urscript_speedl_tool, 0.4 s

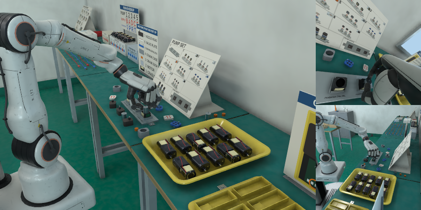R -63 538 1117, 8 100 -6, 99 -8 -6, 8, tips 25 46 154, 25 86 156, 9 64 89, -15 61 80, -31 59 73. Base. Camera 585, -1 42 91, 100 2 0

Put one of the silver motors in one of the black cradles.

speedl(in_tool([0.001, -0.001, 0.030, 0.00, 0.00, 0.00]), a=5)
rq_move(255)
set_thumb([0.000, 0.000, 0.000])
set_index([0.000, 0.000, 0.000])
set_middle([0.000, 0.000, 0.000])
set_ring([0.000, 0.000, 0.000])
set_little([0.000, 0.000, 0.000])
set_base([0.000, 0.000, 0.000])
